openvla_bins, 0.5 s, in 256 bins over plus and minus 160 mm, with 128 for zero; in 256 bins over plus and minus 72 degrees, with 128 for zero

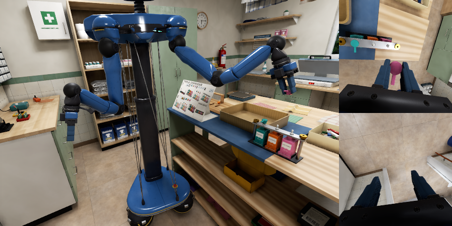R -483 115 808, -9 99 8, 51 11 -85, 69. L 557 -104 772, 34 94 10, 44 -6 -90, 26. Base. Camera 555, -5 -93 -36

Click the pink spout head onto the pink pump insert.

128 128 128 128 128 128 186 128 128 128 128 128 128 0 156 138 128
